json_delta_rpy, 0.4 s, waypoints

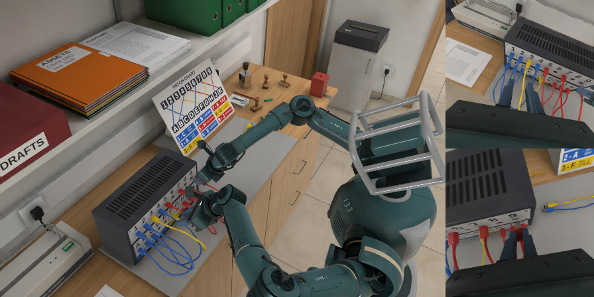R 619 -19 162, 52 -8 -85, -16 -99 0, 14. L 552 217 251, 71 4 -70, 5 -100 0, 25. Base. Camera 161 817 1150, 30 -69 -66, -92 -40 0

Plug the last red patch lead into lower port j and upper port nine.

{"right": {"position": {"x": 9.9, "y": 0.2, "z": 1.2}, "rotation": {"roll": 0.2, "pitch": -0.4, "yaw": 0.0}, "grip": 0.00}, "left": {"position": {"x": 0.0, "y": 0.1, "z": -0.1}}, "base": {"forward": 0.1, "left": 0.0, "turn_left": 0.0}}
